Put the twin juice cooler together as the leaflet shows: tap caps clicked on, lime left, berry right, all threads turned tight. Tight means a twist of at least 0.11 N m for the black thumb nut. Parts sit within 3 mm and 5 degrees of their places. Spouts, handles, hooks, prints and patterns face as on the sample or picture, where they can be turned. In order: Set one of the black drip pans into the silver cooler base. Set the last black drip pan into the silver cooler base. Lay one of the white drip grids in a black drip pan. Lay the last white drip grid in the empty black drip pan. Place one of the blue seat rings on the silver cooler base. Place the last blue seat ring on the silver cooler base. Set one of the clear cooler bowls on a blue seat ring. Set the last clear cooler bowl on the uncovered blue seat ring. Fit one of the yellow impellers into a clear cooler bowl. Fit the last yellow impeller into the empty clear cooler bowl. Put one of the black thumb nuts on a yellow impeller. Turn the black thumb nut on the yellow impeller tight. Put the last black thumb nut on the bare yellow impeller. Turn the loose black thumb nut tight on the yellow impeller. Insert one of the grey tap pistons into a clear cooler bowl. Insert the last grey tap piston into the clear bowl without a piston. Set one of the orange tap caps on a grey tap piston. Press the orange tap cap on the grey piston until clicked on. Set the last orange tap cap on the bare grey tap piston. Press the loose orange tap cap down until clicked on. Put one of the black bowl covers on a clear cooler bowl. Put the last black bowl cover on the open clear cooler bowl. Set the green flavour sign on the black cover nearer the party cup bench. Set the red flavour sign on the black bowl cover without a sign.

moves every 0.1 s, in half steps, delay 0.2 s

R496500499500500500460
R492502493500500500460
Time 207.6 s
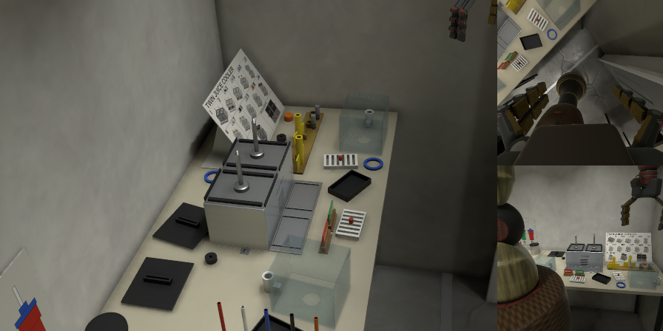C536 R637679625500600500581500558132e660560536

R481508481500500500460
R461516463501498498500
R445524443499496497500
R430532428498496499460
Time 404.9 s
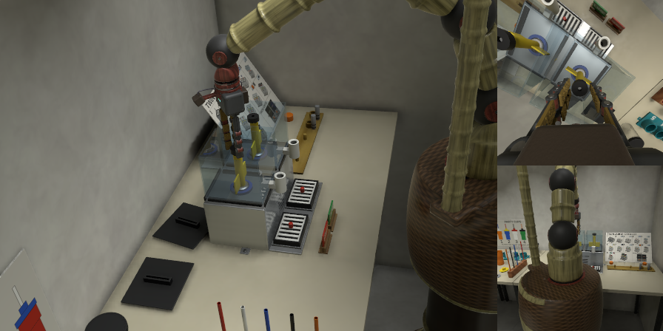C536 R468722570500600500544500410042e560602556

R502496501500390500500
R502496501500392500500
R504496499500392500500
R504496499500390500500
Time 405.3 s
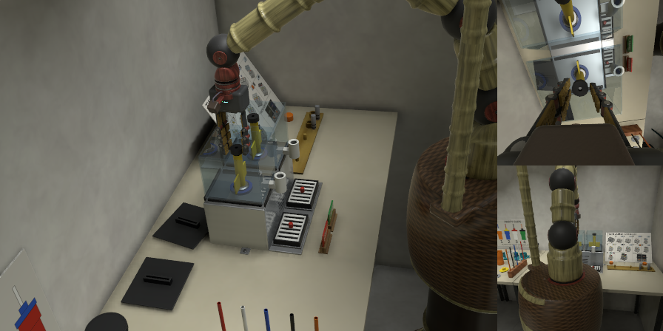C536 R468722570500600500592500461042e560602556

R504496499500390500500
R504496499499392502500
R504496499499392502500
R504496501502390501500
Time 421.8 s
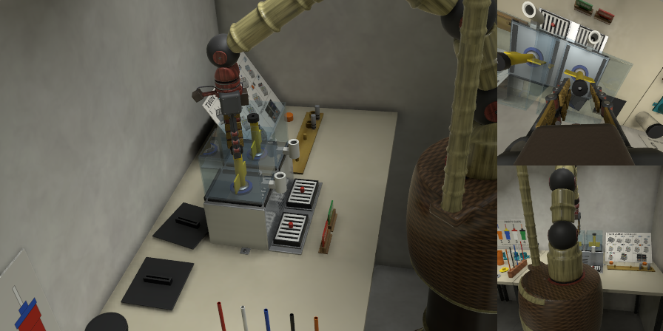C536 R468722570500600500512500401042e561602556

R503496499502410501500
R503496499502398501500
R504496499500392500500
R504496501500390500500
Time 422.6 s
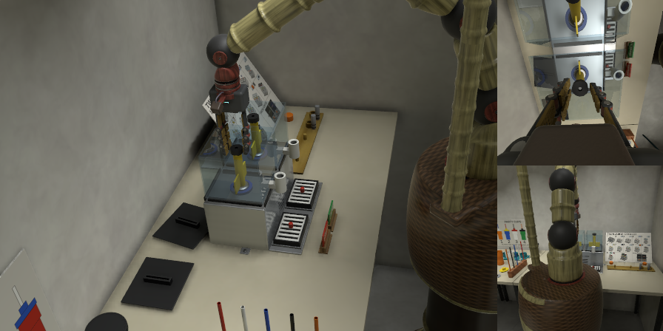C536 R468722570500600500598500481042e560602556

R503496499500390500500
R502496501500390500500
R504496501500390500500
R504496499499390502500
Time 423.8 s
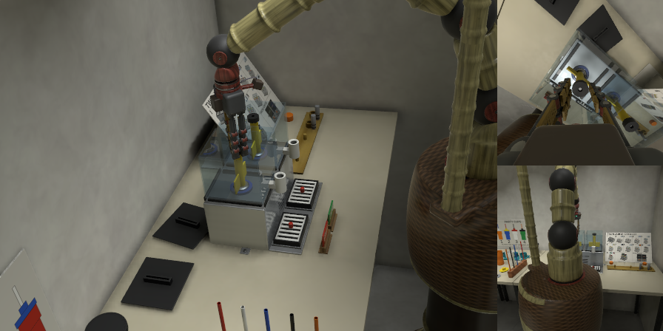C536 R468722570500600500455499589036e560602556

hold
R504496499500500500493
R504496499498500499504
hold
R505496497500500500500
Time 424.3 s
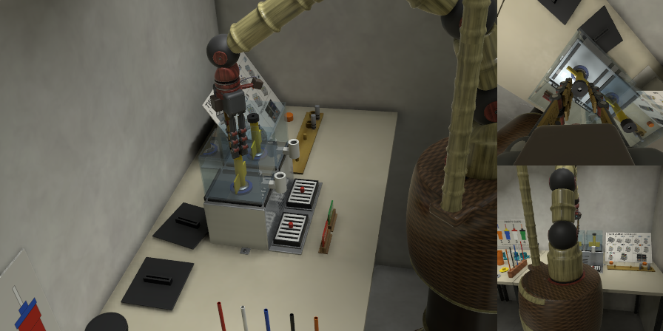C536 R468722571499600500454499589033e561602556

R505496497500518500500
R505496497500548500500
R505496497500580500500
R503496497498600499500
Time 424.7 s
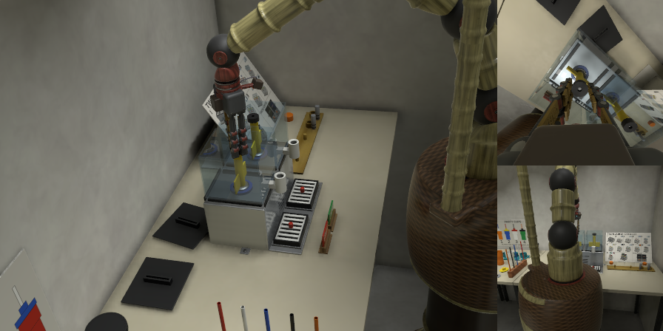C536 R468722571499600500456499590033e561602556

R501496498497610501500
R498496499499612502500
R504496499500614500500
R503496497500614500500
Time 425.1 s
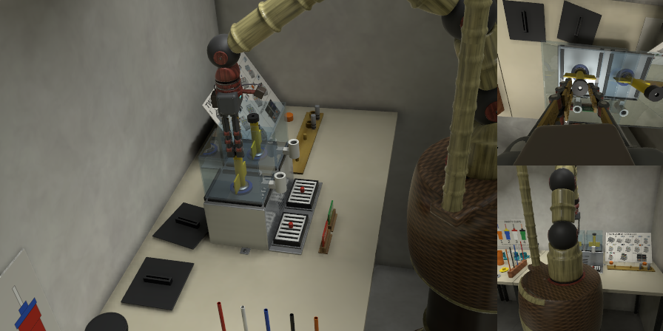C536 R469722570500600500514500599034e560602556

R500496500499612502500
R501496503499612502500
R503496499499614502500
R503496499500614500500
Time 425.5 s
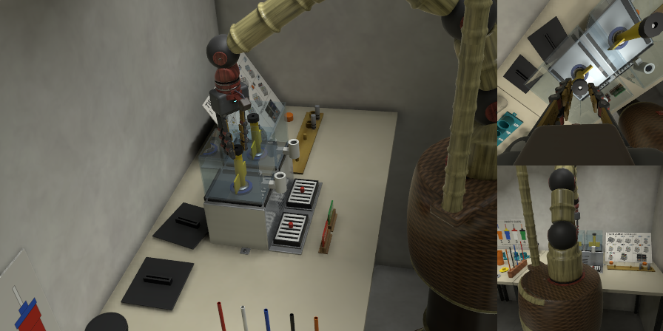C536 R468722570500600501583500556034e560602556

R501496503500612500500
R503496503500612500500
R503496499499612502500
R503496499502612501500
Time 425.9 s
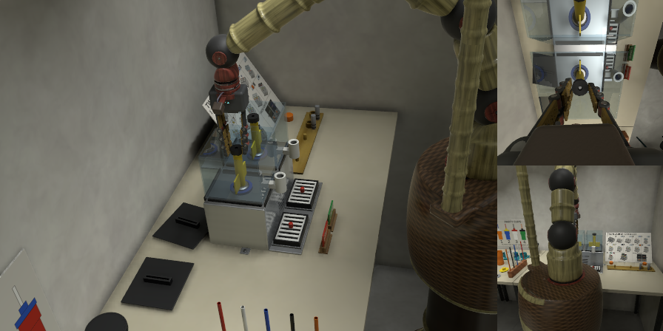C536 R468722570501600500594500467034e560603556

R506496502500604500500
R506496500500594500500
R504496499500566500500
R504496499500530500500
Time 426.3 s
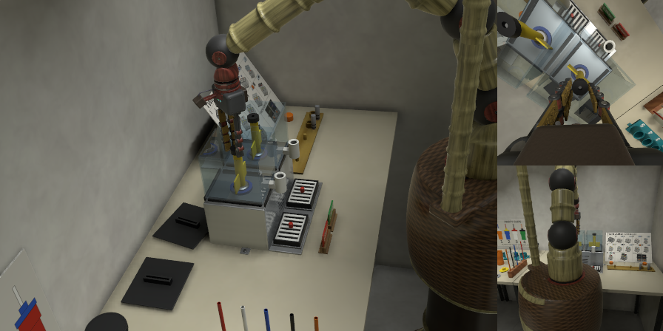C536 R468722570500600500541500409034e560602556

hold
hold
R506496500501500498510
hold
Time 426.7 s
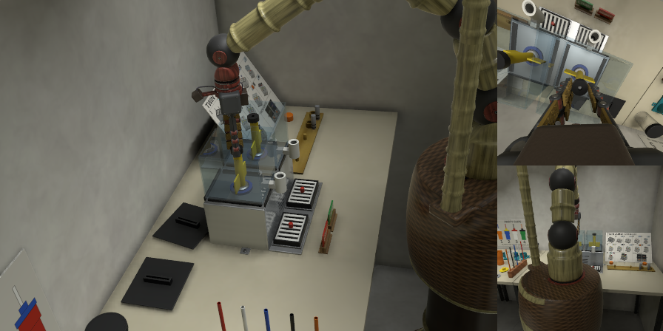C536 R468722570499600499512500401032e561602556

hold
hold
hold
hold
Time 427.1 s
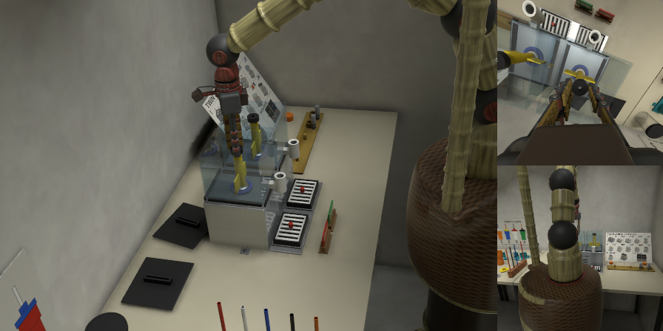C536 R468722570500600500512500401036e561602556

hold
hold
hold
hold
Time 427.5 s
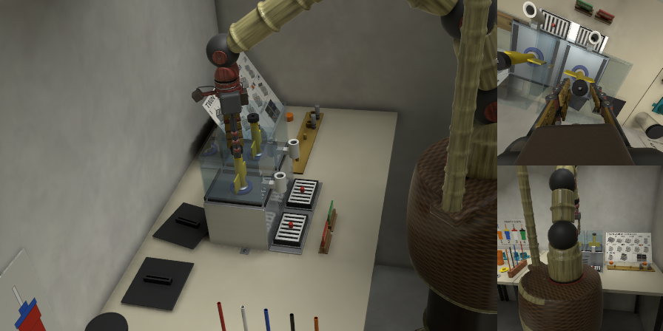C536 R468722570500600500512500401042e560602556

R504496499502468501500
R504496499501434503500
R504496499499410502500
R504496499500398500500
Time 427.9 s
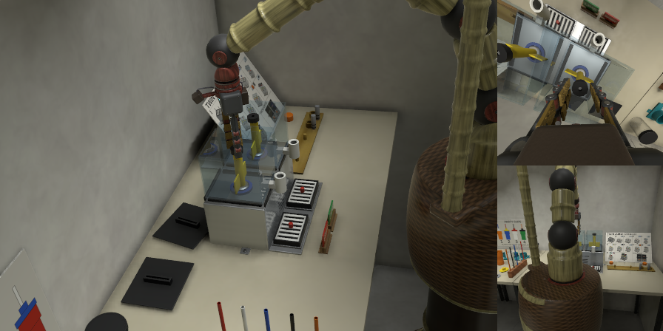C536 R468722570500600500522500402042e560602556

R502496501500392500500
R503496499500390500500
R504496499500392500500
R504496499500392500500
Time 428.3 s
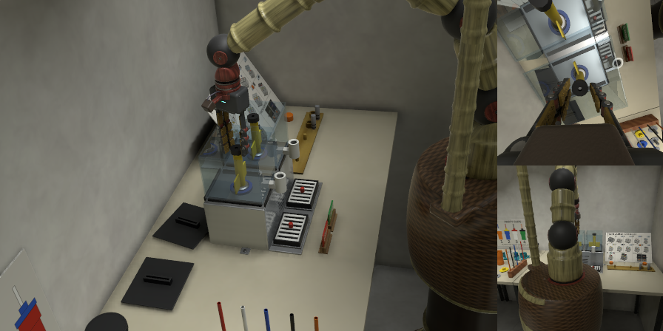C536 R468722570500600500588500452042e561602556

R504496501500390500500
R504496501500390500500
R503496499499392502500
R503496499499392502500
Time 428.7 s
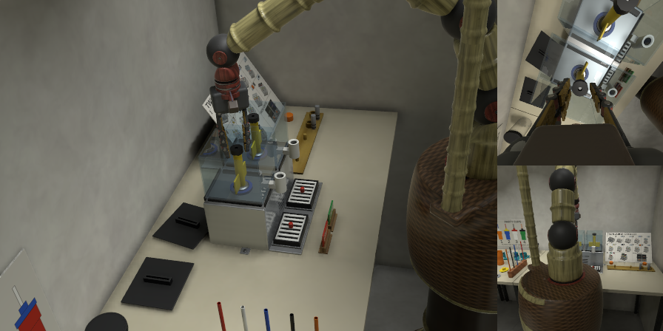C536 R468722570500600500595500532042e560602556

R504496499502390501500
R504496499502390501500
R503496499500390500500
R502496501500394500486
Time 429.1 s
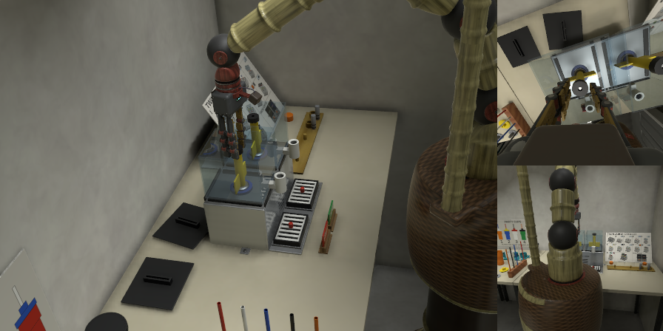C536 R468722570500600500550500587042e561602556

R502496501500406500500
R504496499500422500500
R504496499500454500500
hold
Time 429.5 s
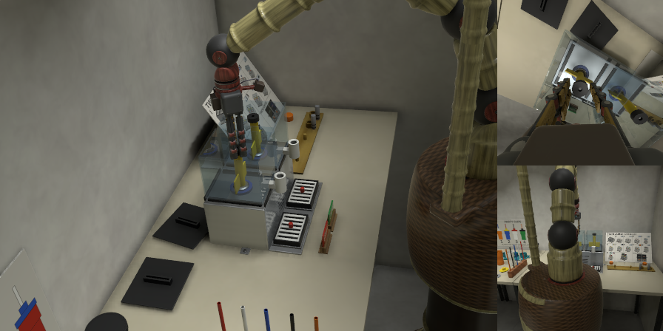C536 R468722570500600500474500597042e560602556

hold
hold
hold
R505496497499500502493
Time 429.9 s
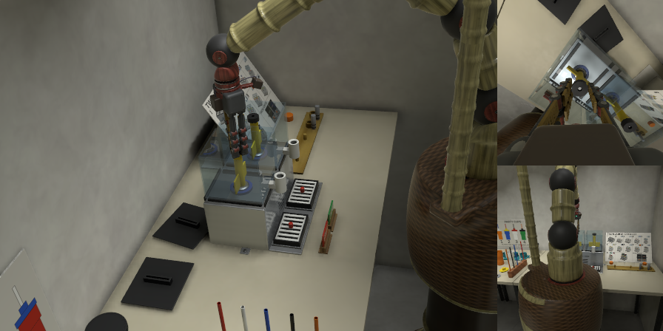C536 R468722571500600500455500589033e560602556

R505496497499500502504
hold
hold
R505496497500532500500
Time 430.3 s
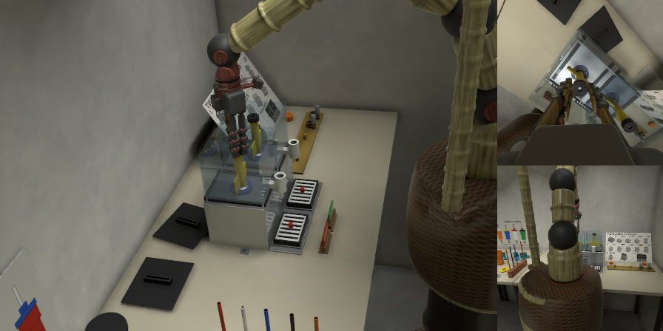C536 R468722571499600500455500589033e561602556

R505496497500568500500
R503496497500592500500
R501496496498606499500
R499496497497612501500
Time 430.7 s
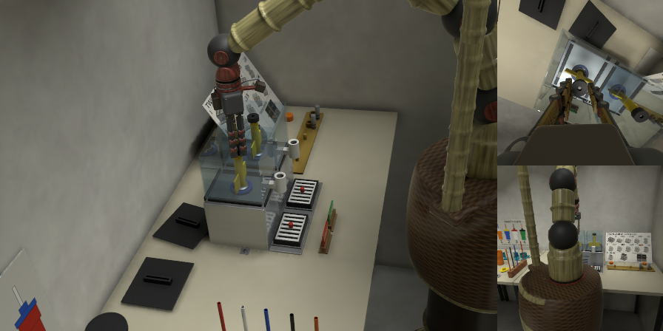C536 R469722571499600501485499599033e561602556

R500496500498614499500
R505496497500614500500
R503496499499614502500
R499496502499612502500
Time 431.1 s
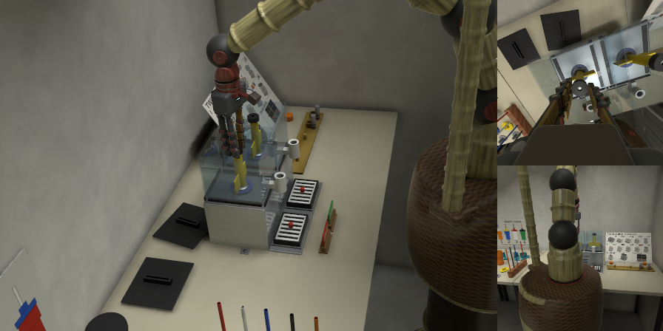C536 R469722570500600500562500579033e560602556

R501496503500614500490
R503496497500612500500
R502496501501612503500
R503496503499612502504
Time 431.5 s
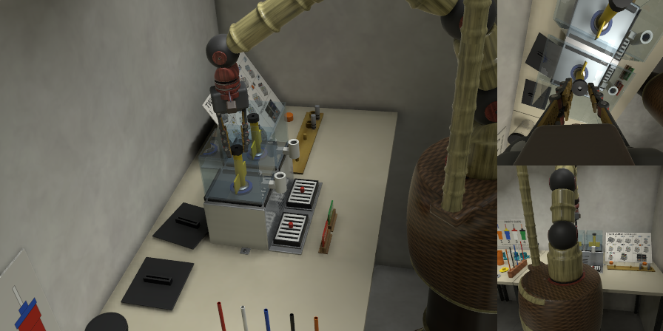C536 R468722570500600500600500507033e560603556

R504496501500614500490
R503496499500612500500
R504496501500608500500
R508496502500598500500
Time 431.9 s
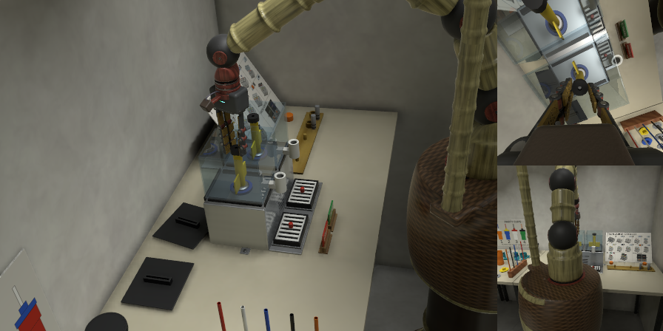C536 R468722570500600500572500431032e560602556

R506496500500582500490
R503496499500548500500
hold
hold
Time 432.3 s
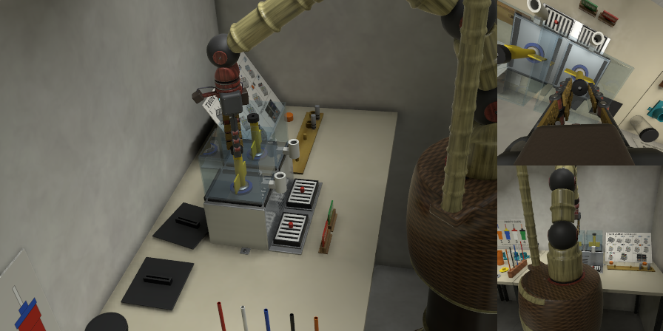C536 R468722570499600500516500401033e561602556

R506496500501502498504
hold
hold
R506496500500500500510
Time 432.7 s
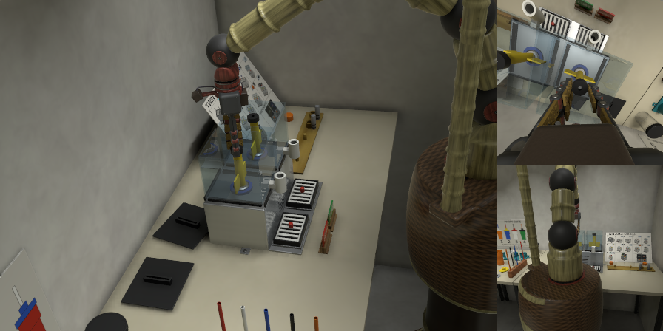C536 R468722570500600500512500401032e561602556

hold
hold
hold
hold
